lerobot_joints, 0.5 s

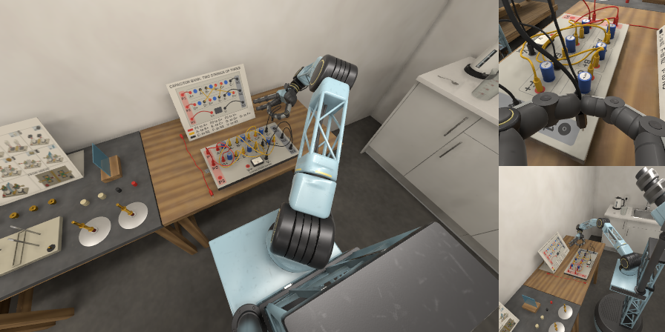R joints 44 67 16 60 22 110 -54, 668 -279 102, -35 85 -39, 93 37 -3, 0, tips 0 -13 158, 30 125 157, 0 7 161, -30 121 160. Torso joints 510. Base. Camera 5 172 789, 51 -24 -83, -43 -90 0
{"j1.pos": 43.7, "j2.pos": 67.4, "j3.pos": 15.8, "j4.pos": 59.9, "j5.pos": 21.8, "j6.pos": 110.0, "j7.pos": -53.6, "grip.pos": 0, "thumb_x.pos": 0.0, "thumb_y.pos": -12.9, "thumb_z.pos": 158.1, "index_x.pos": 30.3, "index_y.pos": 124.8, "index_z.pos": 156.9, "middle_x.pos": 0.0, "middle_y.pos": 7.3, "middle_z.pos": 161.0, "ring_x.pos": -30.3, "ring_y.pos": 120.8, "ring_z.pos": 160.4, "t1.pos": 509.6, "forward.pos": 0.0, "left.pos": 0.0, "turn_left.pos": 0.0}

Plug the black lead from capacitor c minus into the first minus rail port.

{"j1.pos": 43.9, "j2.pos": 68.1, "j3.pos": 15.9, "j4.pos": 59.7, "j5.pos": 22.0, "j6.pos": 109.8, "j7.pos": -53.8, "grip.pos": 0, "thumb_x.pos": 0.0, "thumb_y.pos": -4.8, "thumb_z.pos": 153.8, "index_x.pos": 30.3, "index_y.pos": 126.7, "index_z.pos": 155.5, "middle_x.pos": 0.0, "middle_y.pos": -5.5, "middle_z.pos": 153.0, "ring_x.pos": -30.3, "ring_y.pos": 125.4, "ring_z.pos": 156.0, "t1.pos": 509.7, "forward.pos": 0.0, "left.pos": 0.0, "turn_left.pos": 0.0}
